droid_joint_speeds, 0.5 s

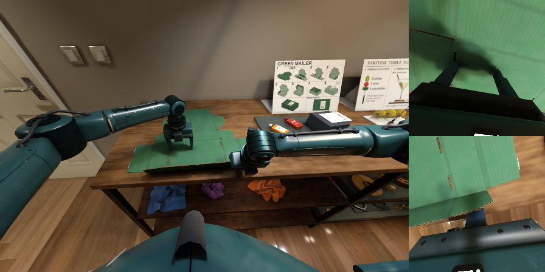R joints 85 48 -101 128 57 -81 85, 407 -167 27, 36 -5 -93, -1 -100 5, 0. L joints 83 16 -93 70 86 -83 56, 542 68 15, 1 0 -100, 3 -100 0, 80. Torso joints 421. Base. Camera 110 -6 457, 75 -5 -66, -7 -100 0

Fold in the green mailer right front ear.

[0.03, 0.02, 0.24, -0.60, 0.91, 0.31, -0.82, 1.00, 0.00, 0.00, 0.00, 0.00, 0.00, 0.00, 0.00, 0.27, 0.000, 0.000, 0.000, 0.000]
